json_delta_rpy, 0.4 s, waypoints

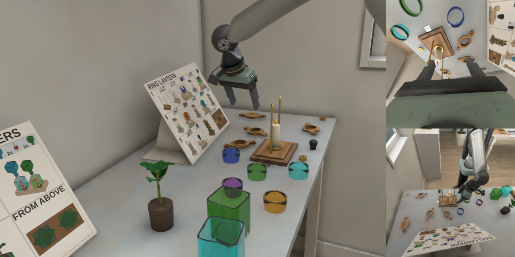R 545 -229 194, -11 -39 -92, 96 -27 0, 78. Base. Camera 210 742 489, 45 -83 -34, -89 -46 -6

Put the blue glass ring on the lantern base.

{"arm": {"position": {"x": 36.3, "y": 29.5, "z": -121.6}, "rotation": {"roll": 22.7, "pitch": -6.0, "yaw": -8.9}}, "base": {"forward": 0.1, "left": 0.0, "turn_left": 0.0}}
